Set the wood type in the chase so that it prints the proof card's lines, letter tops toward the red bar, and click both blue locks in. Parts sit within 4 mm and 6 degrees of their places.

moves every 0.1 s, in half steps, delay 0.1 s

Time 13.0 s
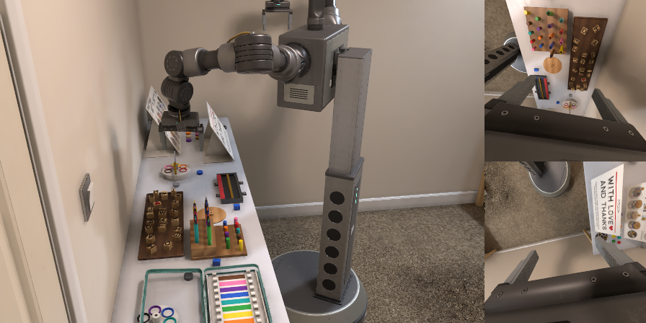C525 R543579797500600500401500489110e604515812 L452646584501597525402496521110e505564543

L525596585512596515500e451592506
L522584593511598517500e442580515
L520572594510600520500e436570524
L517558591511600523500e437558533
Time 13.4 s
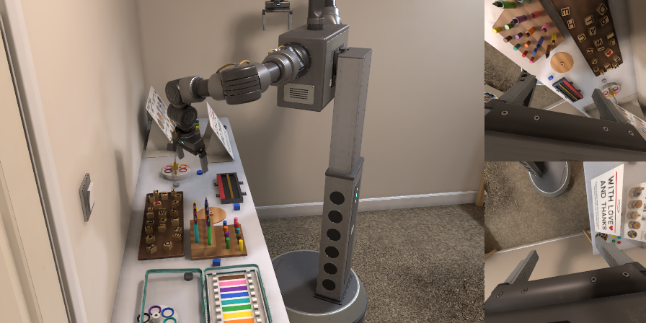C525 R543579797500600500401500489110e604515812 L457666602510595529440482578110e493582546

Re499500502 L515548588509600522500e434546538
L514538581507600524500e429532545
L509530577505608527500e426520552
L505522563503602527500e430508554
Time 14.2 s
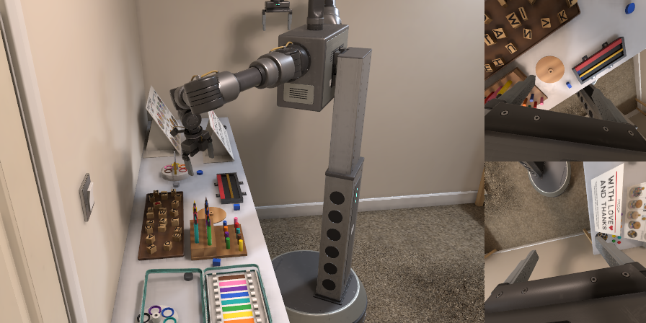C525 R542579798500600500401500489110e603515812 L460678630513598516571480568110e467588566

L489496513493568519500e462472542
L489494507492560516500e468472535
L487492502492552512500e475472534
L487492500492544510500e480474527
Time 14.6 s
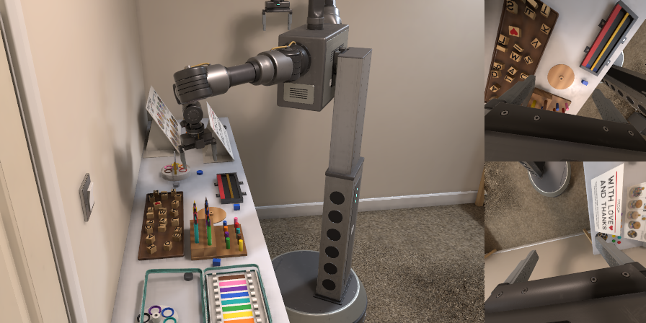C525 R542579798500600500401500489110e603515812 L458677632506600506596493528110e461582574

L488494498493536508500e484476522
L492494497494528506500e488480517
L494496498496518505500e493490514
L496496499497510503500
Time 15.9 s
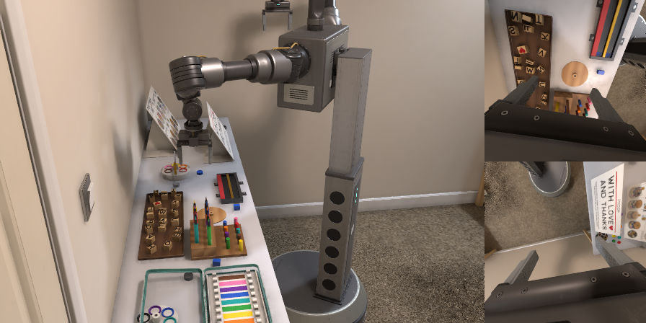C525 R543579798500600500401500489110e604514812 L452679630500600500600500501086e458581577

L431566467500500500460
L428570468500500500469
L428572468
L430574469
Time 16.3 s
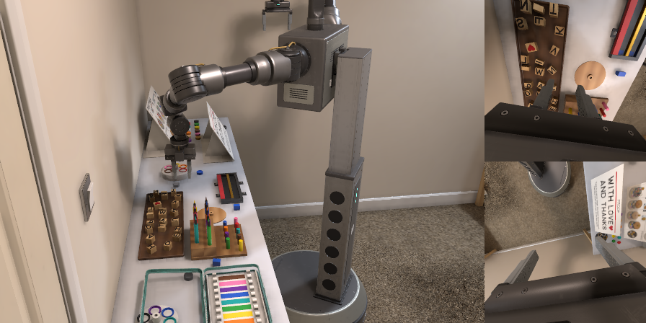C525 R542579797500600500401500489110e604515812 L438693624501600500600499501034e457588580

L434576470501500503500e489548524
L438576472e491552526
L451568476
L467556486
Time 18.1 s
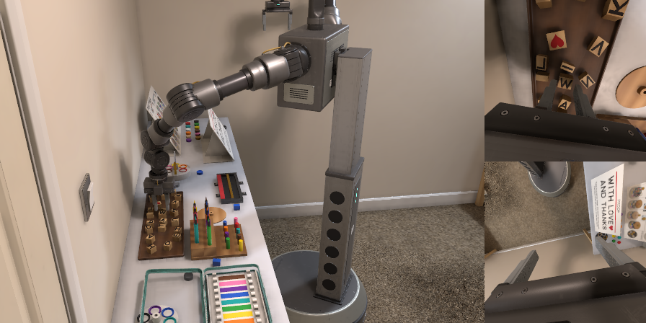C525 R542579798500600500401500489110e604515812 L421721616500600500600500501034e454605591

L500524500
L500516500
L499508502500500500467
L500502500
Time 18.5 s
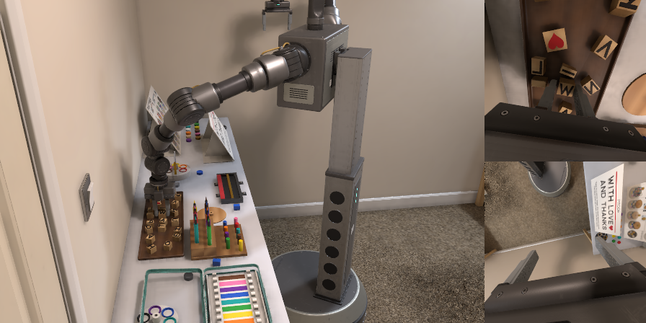C525 R543579798500600500401500489110e604515812 L421725616500600500600500501034e454608593

hold
hold
hold
hold
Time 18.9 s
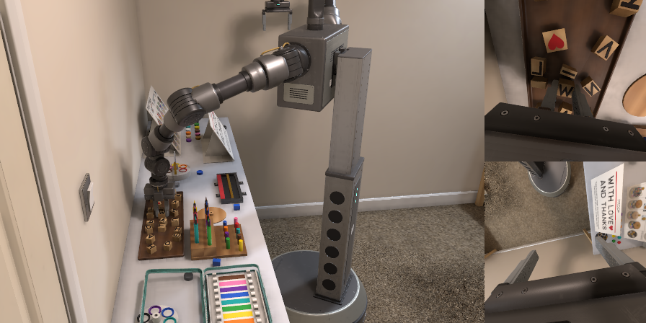C525 R543579798500600500401500489110e604515812 L421725616500600500600500501027e454608593

L500496500
L500476500
L503456503500498500500
L517446523500486500500
L535448546500470500500
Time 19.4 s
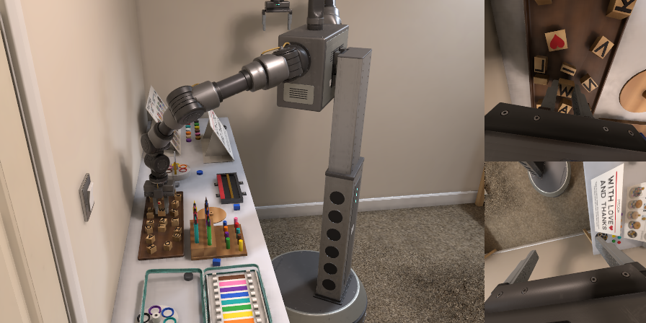C525 R542579798500600500401500489110e603515812 L421719617500600500600500502027e454603589

L553462572500456500500
L564478588500446500500
L570486597501440498500
L571486599501438498500e482512545
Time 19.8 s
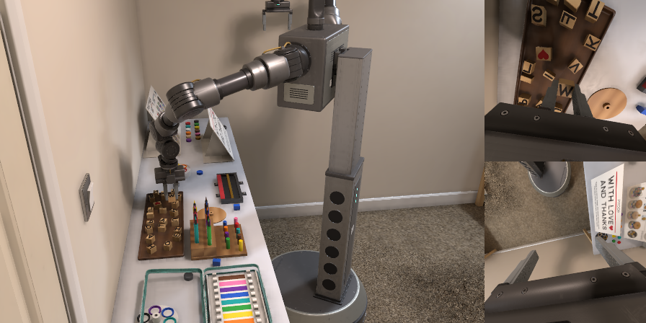C525 R543579797500600500401500489110e604515812 L433712633499600500594501535027e453603591

L572490597501438498500
L573492598500438500500
L573496598498438499500
L572498597500438500500
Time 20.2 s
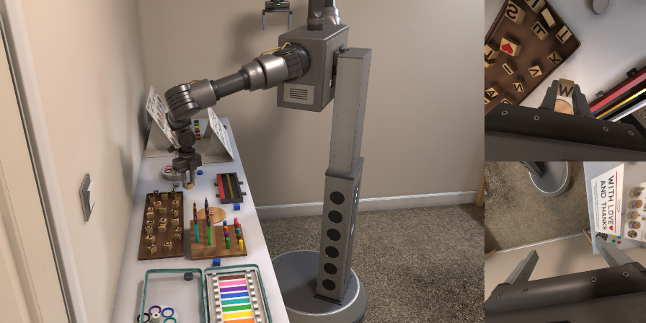C525 R543579798500600500401500489110e604515812 L448710653500600500569500572027e449608604

L572502597500438500500
L573506598500438500500
L573508600501436498500e501536606
L570510595501438498500e507534606
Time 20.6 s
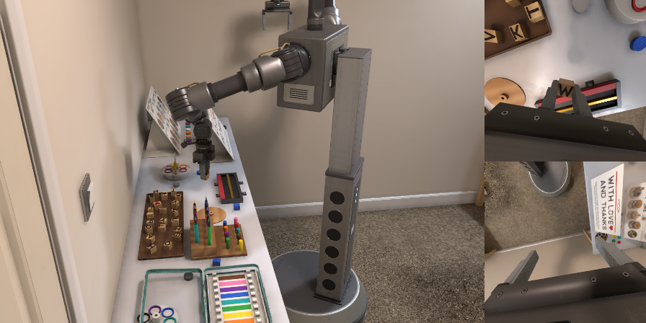C525 R542579798500600500401500489110e604515812 L463711673500600500531500595027e448616624

L569510592500442500500e511530606
L561512581500450500500e513518600
L538520554500466500500e511512570
L517530523500482500500e512518532
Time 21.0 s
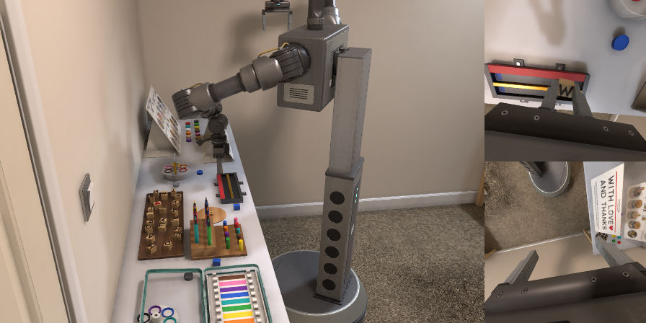C525 R543579798500600500401500489110e603515812 L477713691500600500493500600027e451620643

L504524506e508514507
hold
L499502497
hold
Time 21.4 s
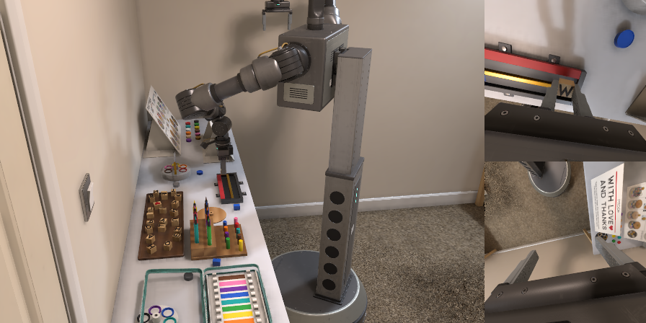C525 R542579797500600500401500489110e604515812 L478717693500600500488500599027e452622644

hold
hold
hold
hold
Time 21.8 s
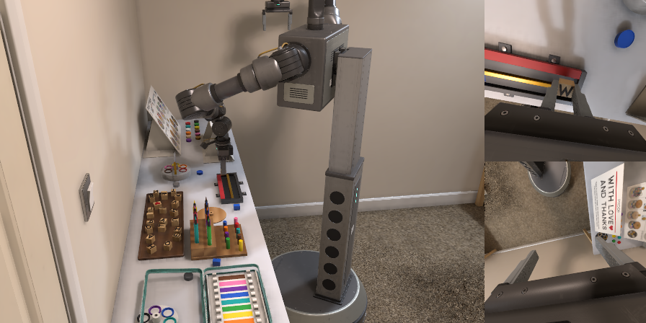C525 R543579798500600500401500489110e604515812 L478717693500600500488500599027e452622644

L500502500
L502506501
L503510503
L503512503
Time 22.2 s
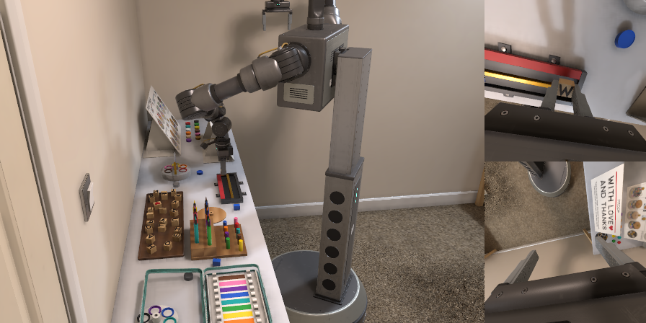C525 R543579798500600500401500489110e604515812 L478718693500600500488500599027e452623645

L502512501
L502510501
L502508501
L502508501
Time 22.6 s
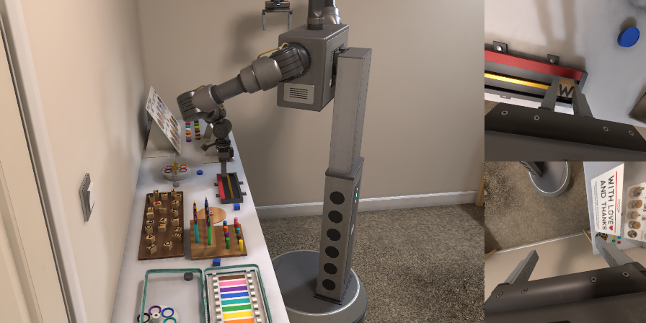C525 R542579798500600500401500489110e604515812 L478720693500600500488500599027e453624645

L500510500
L500512500
L500512500
L500512500
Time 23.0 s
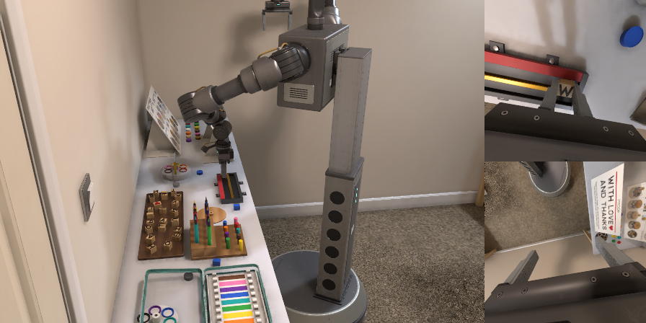C525 R543579798500600500401500489110e604515812 L478723693500600500488500599027e454626645

L500510500
hold
L502502501
hold
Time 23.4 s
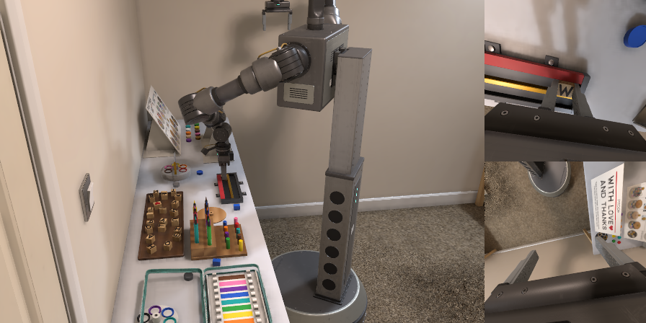C525 R543579798500600500401500489110e604515812 L478724693500600500488500599027e454627645

hold
L500500500500500500510
L500500500500500500505
hold
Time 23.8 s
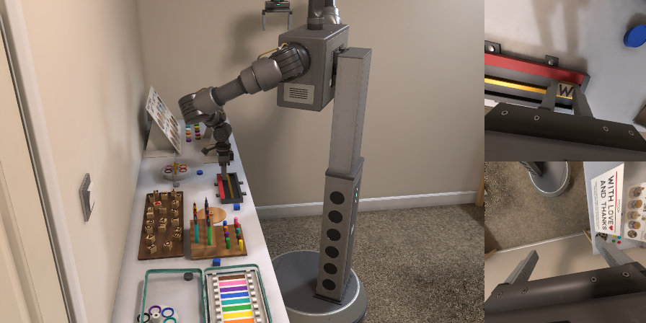C525 R543579798500600500401500489110e603515812 L478724693500600499488501599037e454627645

L501500504
hold
hold
L500496500
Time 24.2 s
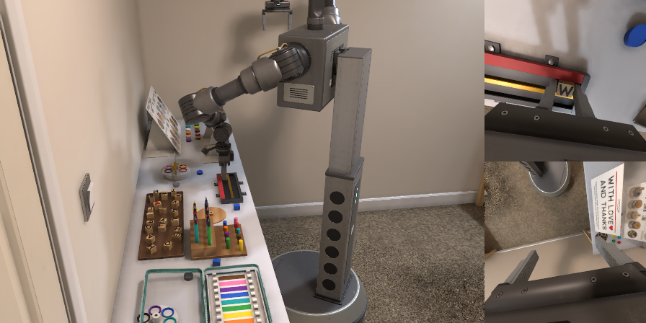C525 R542579798500600500401500489110e604515812 L478724693500600500488500599032e454627645

L501488498
L499476497
L496464494500502500500
L484458484
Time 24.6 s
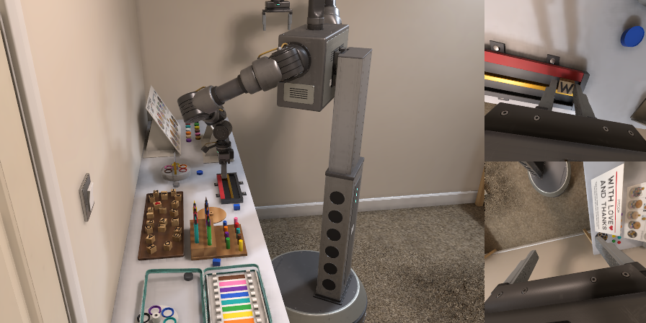C525 R543579798500600500401500489110e604515812 L478720693500600500488500599032e453624644

L461466454500504500500
L439478426500508500488
L426486408500510500500
L423488405500512500500
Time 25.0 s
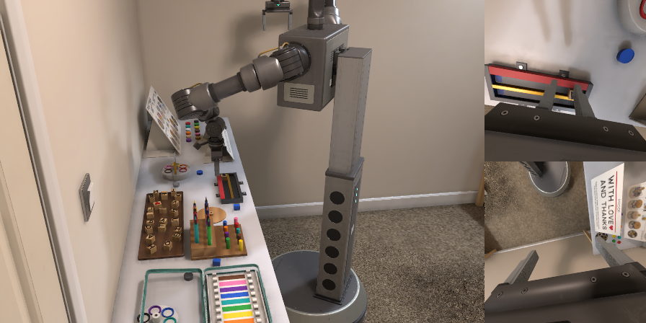C525 R543579798500600500401500489110e604515812 L467714680500600500493500600031e449617629

L421488406500512500500e494460402
L422492409500510500500e500462411
L424496409500510500500
L423498407500510500500
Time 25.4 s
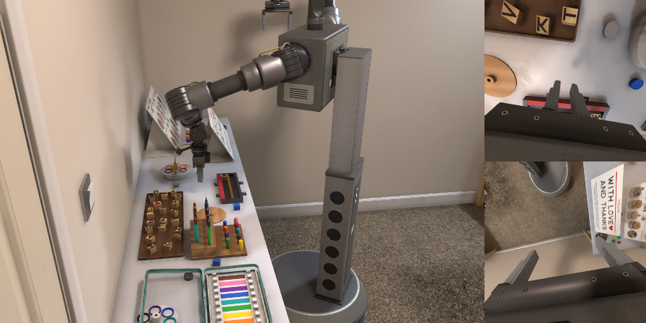C525 R543579798500600500401500489110e604515812 L451713661500600500501500600020e448610609

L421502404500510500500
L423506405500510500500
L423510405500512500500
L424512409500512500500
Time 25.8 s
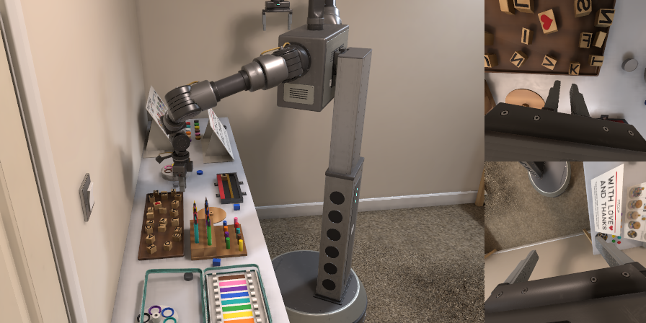C525 R542579797500600500401500489110e604515812 L434714641500600500509500600020e452606596

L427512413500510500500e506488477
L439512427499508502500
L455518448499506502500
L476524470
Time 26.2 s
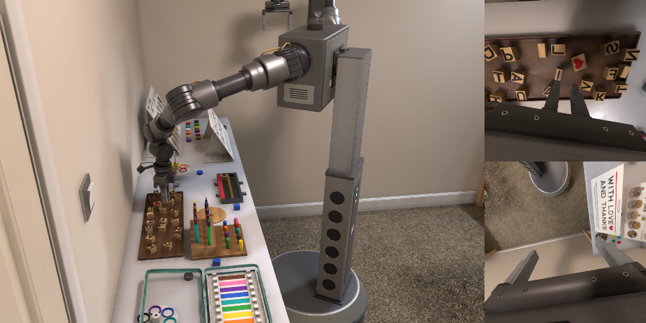C525 R542579798500600500401500489110e604515812 L421717626500600500515500599020e453606593

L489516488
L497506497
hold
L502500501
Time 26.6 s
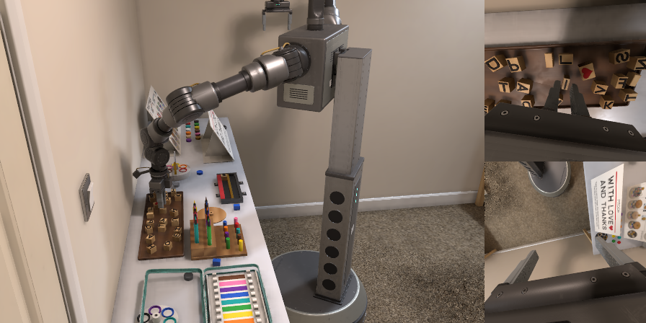C525 R542579798500600500401500489110e604515812 L420719624500600500516500599020e453607594

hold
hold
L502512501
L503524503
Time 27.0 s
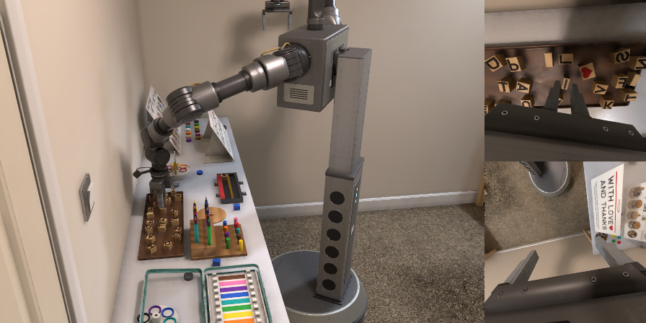C525 R543579797500600500401500489110e604515812 L420720624500600500516500599020e453607594

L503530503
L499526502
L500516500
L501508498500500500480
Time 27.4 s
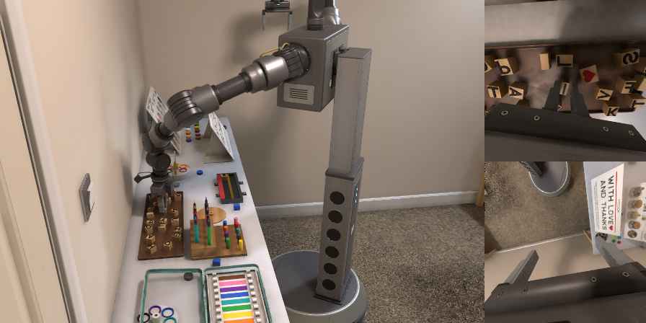C525 R542579798500600500401500489110e604515812 L420725625500600500516500599020e453611596

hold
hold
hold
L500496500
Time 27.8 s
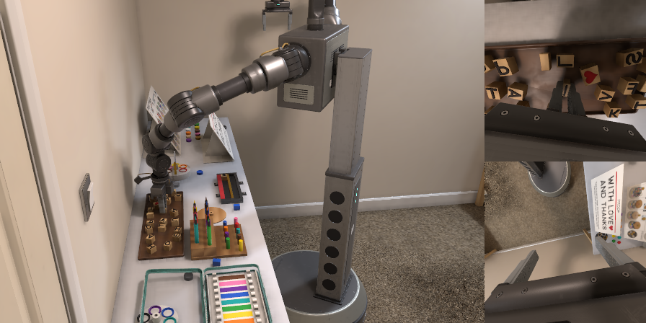C525 R543579798500600500401500489110e604515812 L421726625500600500516500599011e453611597

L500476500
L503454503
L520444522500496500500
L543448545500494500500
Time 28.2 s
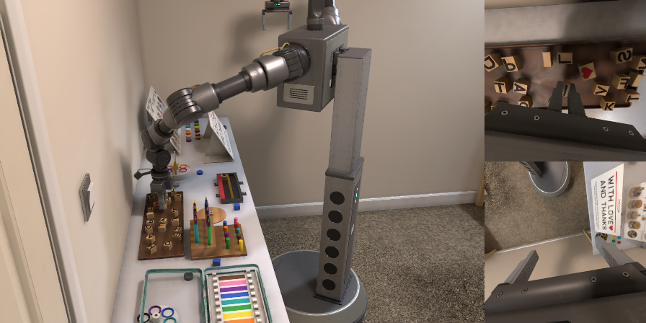C525 R542579797500600500401500489110e604515812 L422718626500600500515500599011e453606593

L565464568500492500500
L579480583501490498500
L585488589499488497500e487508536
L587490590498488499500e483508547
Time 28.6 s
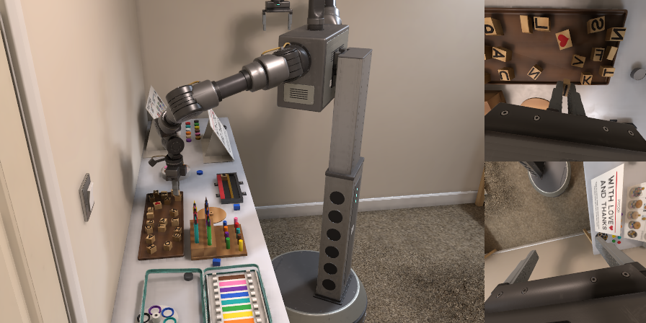C525 R543579797500600500401500489110e604515812 L437712642500600500508500600011e452606596

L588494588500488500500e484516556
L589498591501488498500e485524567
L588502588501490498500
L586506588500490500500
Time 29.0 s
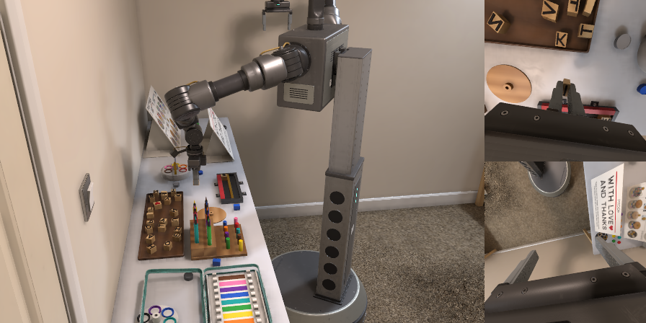C525 R543579798500600500401500489110e603515812 L456712661500600500499500600011e449610609

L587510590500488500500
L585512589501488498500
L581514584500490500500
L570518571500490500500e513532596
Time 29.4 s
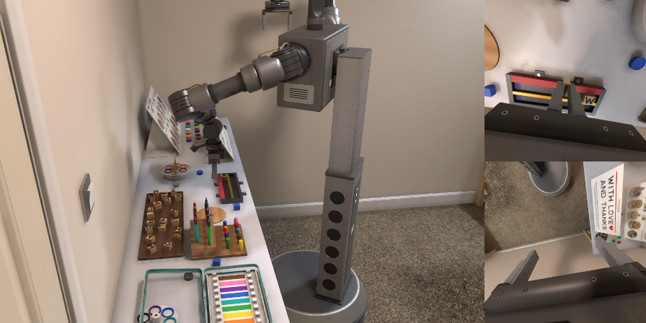C525 R542579798500600500401500489110e603515812 L473714679500600500491500600011e449619629

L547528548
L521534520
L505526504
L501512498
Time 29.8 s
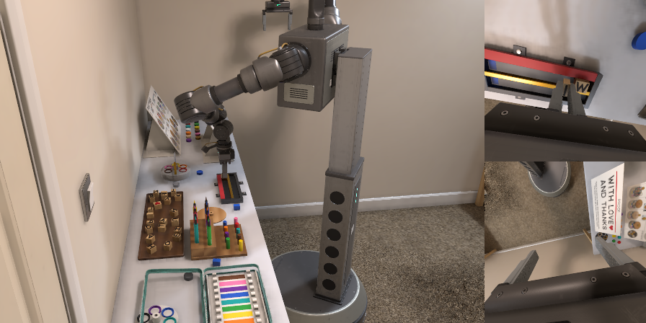C525 R543579798500600500401500489110e604515812 L480720685500600500489500599011e452624638

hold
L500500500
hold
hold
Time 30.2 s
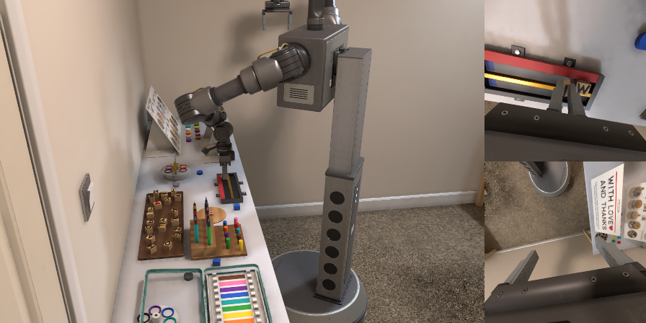C525 R543579798500600500401500489110e604515812 L480720685500600500489500599011e452624637

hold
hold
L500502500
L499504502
